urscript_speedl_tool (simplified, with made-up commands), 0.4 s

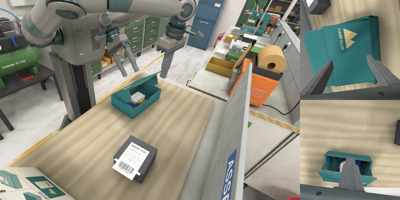R 99 335 577, -5 100 5, -61 1 -79, 0. L -52 407 693, 50 77 -39, -61 64 47, 90. Base. Camera 584, 8 64 76, 99 -12 0

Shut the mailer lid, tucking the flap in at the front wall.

right: speedl(in_tool([-0.017, 0.000, 0.008, 0.00, 0.00, 0.00]), a=5)
right: rq_move(252)
left: speedl(in_tool([-0.001, 0.064, 0.094, 0.00, 0.00, 0.00]), a=5)
left: rq_move(76)
set_base([0.000, 0.000, 0.000])
